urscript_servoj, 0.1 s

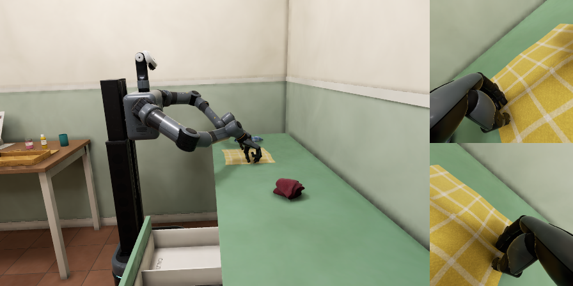R joints 50 47 -63 101 32 -67 69, 633 -105 816, -1 1 -100, 100 1 -1, 18, tips 16 26 124, 25 61 124, 6 59 124, -13 40 67. L joints 70 60 -91 105 39 -54 84, 629 144 816, 0 0 -100, -100 -1 0, 14, tips 17 -30 123, 25 -61 124, 6 -60 124, -13 -40 67. Torso joints 591. Base. Camera 366 -1622 1338, 4 96 -26, 100 -5 -4
servoj([0.8656, 0.8146, -1.1053, 1.7555, 0.5521, -1.1754, 1.1963]) # right
rq_move(208) # right
set_thumb([0.016, 0.026, 0.124]) # right
set_index([0.025, 0.061, 0.124]) # right
set_middle([0.006, 0.059, 0.124]) # right
set_ring([-0.013, 0.040, 0.067]) # right
servoj([1.2194, 1.0432, -1.5830, 1.8346, 0.6790, -0.9355, 1.4678]) # left
rq_move(219) # left
set_thumb([0.017, -0.030, 0.123]) # left
set_index([0.025, -0.061, 0.124]) # left
set_middle([0.006, -0.060, 0.124]) # left
set_ring([-0.013, -0.040, 0.067]) # left
set_torso([0.591])
set_base([0.000, 0.000, 0.0000])

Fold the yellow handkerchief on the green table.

servoj([0.8599, 0.8036, -1.1173, 1.7299, 0.5431, -1.1604, 1.1950]) # right
rq_move(220) # right
set_thumb([0.017, 0.027, 0.124]) # right
set_index([0.025, 0.057, 0.124]) # right
set_middle([0.006, 0.055, 0.125]) # right
servoj([1.2114, 1.0273, -1.5915, 1.8124, 0.6845, -0.9292, 1.4611]) # left
rq_move(228) # left
set_thumb([0.017, -0.033, 0.123]) # left
set_index([0.025, -0.063, 0.124]) # left
set_middle([0.006, -0.056, 0.124]) # left
set_torso([0.590])
set_base([0.000, 0.000, 0.0001])
